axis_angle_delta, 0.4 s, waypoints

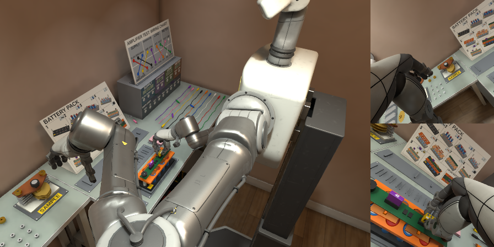R 463 -46 114, 8 1 -100, 100 1 8, 6, tips 17 39 134, 26 61 135, 7 62 135, -11 46 60. L 463 402 424, 0 0 -100, -100 0 0, 104, tips 9 10 133, 25 -112 135, 7 -113 135, -11 -113 131. Base. Camera -19 739 1013, 33 -71 -62, -89 -46 5

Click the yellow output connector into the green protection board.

right position: 0.0 0.0 -0.5; rotation: 0.04 1.00 0.01 0.1; gripper: 0.0; thumb: 0.5 4.4 -2.5; index: -0.6 -2.5 -1.3; middle: -0.2 -2.2 -1.2; ring: 0.0 0.0 0.0
left position: 0.0 0.0 0.0
base: 0.0 0.0 0.0
